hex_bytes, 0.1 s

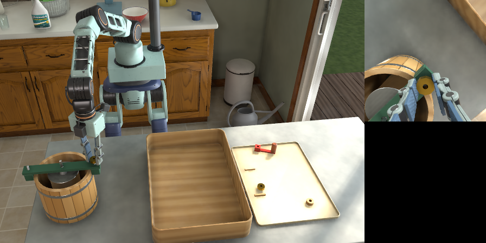R -302 871 930, 0 100 0, 93 0 -37, 27. Base. Camera 1092, 0 61 79, 100 0 0

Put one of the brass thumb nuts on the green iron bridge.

800800800800800800FFF800800800
